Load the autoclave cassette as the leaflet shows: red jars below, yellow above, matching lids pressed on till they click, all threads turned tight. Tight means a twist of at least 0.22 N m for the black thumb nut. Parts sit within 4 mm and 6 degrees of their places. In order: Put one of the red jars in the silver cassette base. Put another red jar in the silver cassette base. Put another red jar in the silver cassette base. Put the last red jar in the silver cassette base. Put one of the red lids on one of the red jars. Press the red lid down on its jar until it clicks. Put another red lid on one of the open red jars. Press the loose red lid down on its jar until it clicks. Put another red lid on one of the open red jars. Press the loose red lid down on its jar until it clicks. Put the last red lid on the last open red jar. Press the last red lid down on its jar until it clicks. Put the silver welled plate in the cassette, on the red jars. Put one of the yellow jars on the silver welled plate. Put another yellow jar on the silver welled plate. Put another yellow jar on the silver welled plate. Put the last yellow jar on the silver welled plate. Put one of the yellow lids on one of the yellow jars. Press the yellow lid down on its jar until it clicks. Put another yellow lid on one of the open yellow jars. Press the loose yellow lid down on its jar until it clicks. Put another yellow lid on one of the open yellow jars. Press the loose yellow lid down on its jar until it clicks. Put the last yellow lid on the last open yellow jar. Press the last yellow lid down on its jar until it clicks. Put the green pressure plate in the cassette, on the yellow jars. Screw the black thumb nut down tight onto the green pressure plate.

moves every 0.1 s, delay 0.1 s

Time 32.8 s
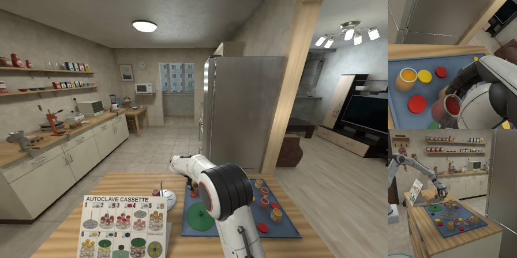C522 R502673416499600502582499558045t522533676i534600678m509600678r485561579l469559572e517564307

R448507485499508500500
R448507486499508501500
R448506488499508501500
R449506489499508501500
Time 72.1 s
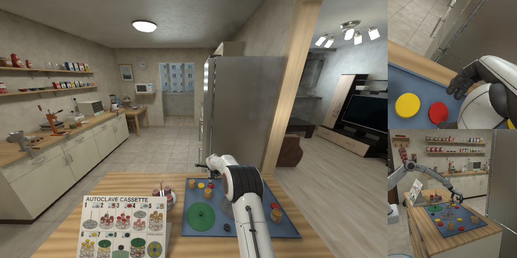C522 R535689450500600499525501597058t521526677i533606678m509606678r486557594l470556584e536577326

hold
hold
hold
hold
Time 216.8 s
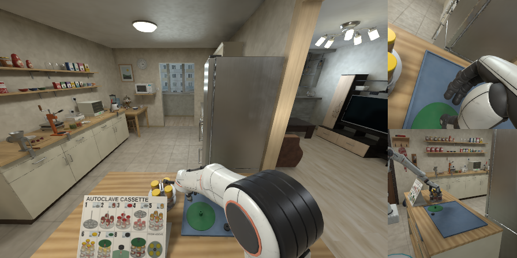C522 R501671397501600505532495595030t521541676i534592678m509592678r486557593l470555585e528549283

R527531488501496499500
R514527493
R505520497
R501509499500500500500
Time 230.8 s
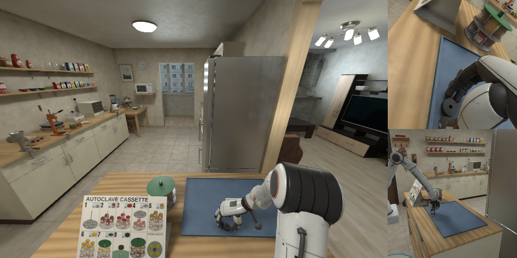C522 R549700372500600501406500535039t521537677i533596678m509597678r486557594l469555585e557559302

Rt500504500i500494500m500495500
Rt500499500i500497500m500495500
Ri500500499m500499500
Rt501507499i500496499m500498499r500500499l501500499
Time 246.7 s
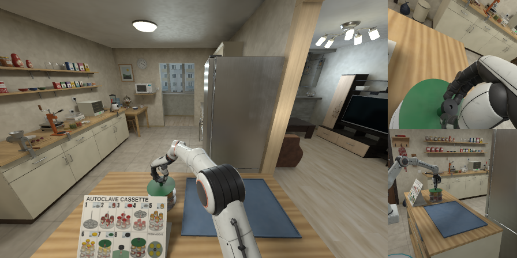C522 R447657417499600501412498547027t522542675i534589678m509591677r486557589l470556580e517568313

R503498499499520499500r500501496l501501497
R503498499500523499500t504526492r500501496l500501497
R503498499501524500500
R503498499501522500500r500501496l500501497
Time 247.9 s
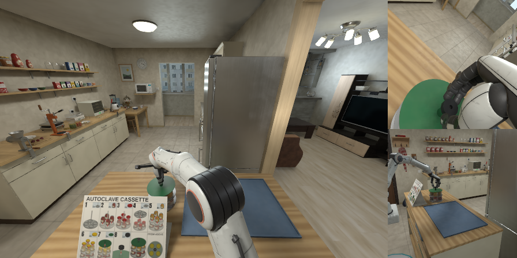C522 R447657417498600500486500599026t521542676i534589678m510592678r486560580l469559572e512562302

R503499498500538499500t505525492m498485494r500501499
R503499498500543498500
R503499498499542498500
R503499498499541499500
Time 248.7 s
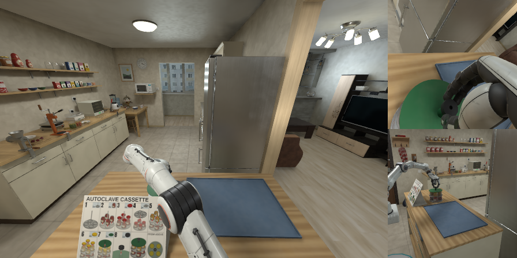C522 R447657417499600501581501558026t518542676i534587678m508591678r486561579l469559572e492584313

R503499496499513499500t510527491
hold
R502499498500499500500
hold
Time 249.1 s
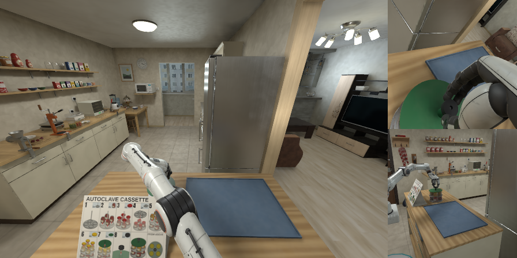C522 R447657418499600501589500547026t518542676i534587678m508591678r486561579l469559572e488596318

hold
hold
hold
Rt510527491
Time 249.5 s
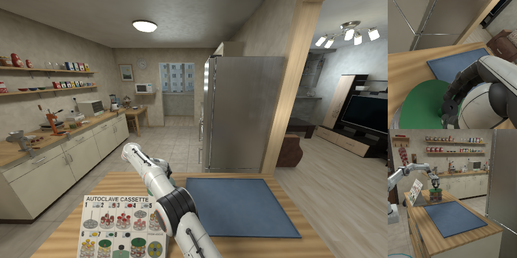C522 R447657418499600501588500548026t519542676i534587678m508591677r486561579l469559572e488595318

Rt508520495i498490497m500489496
Rt502507499i499496499m500496499
Rt499500500i500501500m500501500
Rt499499500i500501500m500501500
R501499498t500499500i500502500m500502500
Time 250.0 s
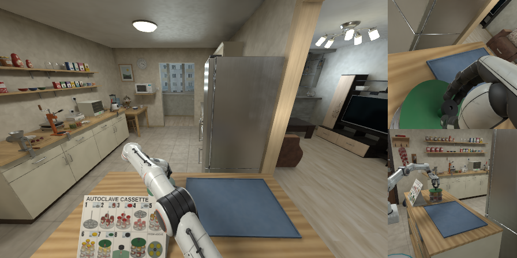C522 R447657418499600501588500548029t519540676i534588678m508593678r486561579l469559572e488595318

Rt500498500i500502500m500502500
Rt501495500i500507500m500506500r500499502l500499502
Rt501493500i499512500m500507500l500500504
Rt502496500i499508500m500504500r500497508l500499505
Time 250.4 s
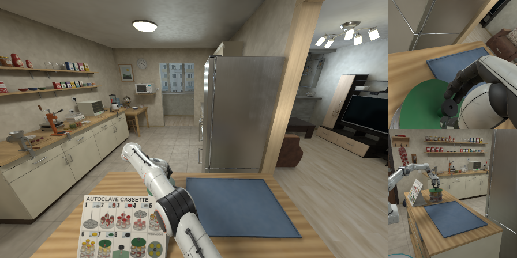C522 R447657418499600501588500547039t520536676i534594678m508597678r486560580l469559574e488595318

Rr500498506l501497508
hold
Rr500500503l501500503
Rr500500503l501500502
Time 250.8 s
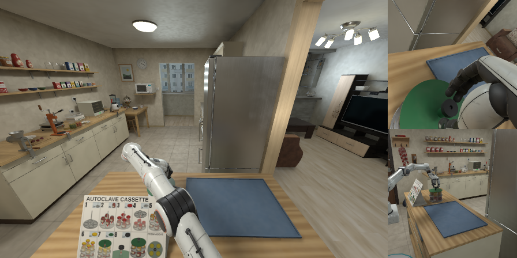C522 R447657418499600501588500547046t521533676i533600678m508600678r486558587l469556582e488596318

R502498499r500500503l501500502
R502497499t500497501i500503500m500503500r500500503
R501491498t500493501i500507500m500507500r500500503l500499501
R501484498r500500503
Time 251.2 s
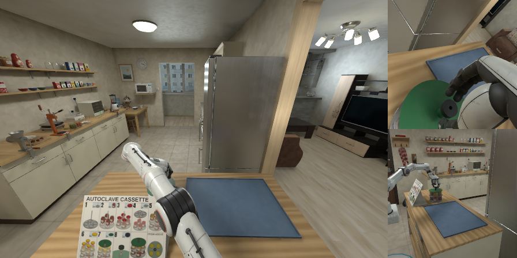C522 R447657418499600501588500547049t521531677i533602678m509602678r486558591l470556584e488595318

R503470495500499500500
R505460492500497500500
R508457485500494500500l501500500
R511462480500492500500
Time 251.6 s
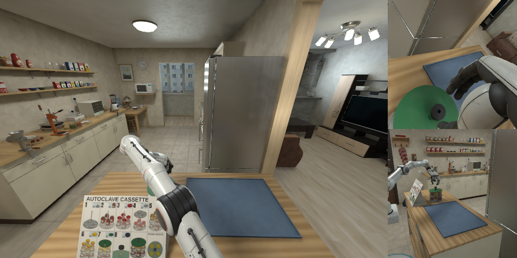C522 R448643416499600501587500550059t521526677i533607678m509607678r486558594l469555584e489591316

R514470476500491500500
R515481473500490500500
R516488471499489500500
R517492468499488500500
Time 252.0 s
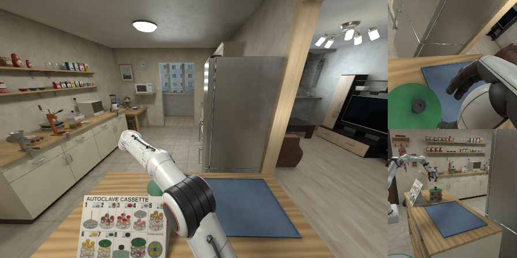C522 R453633405499600501578500563060t521526677i533607678m509607678r486558594l470555584e498571304

R518497467500487500500
R514504474500490500500
R508510486
R502510495499499499500
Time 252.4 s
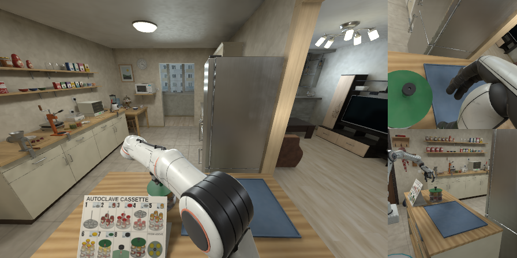C522 R459633394498600501567500574060t521526677i533607678m509607678r486558594l470555584e510556290

hold
R502499499
hold
hold
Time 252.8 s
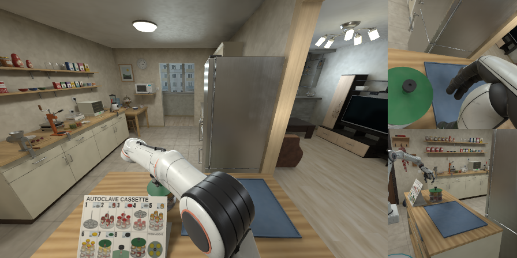C522 R459635393499600500567500575060t521526677i533607678m509607678r486558594l470555584e510556289

hold
hold
hold
hold
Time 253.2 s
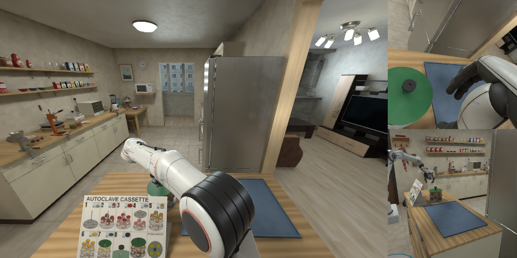C522 R459635393499600500567500575060t521526677i533607678m509607678r486558594l470555584e510556290

hold
hold
hold
hold
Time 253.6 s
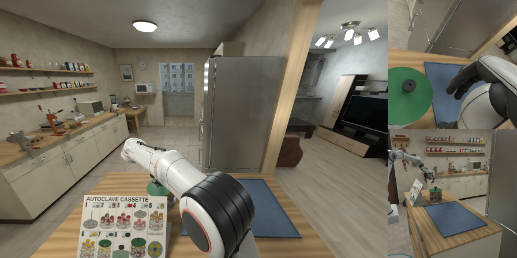C522 R459635393499600500567500575060t521526677i533607678m509607678r486558594l470555584e510556290

done
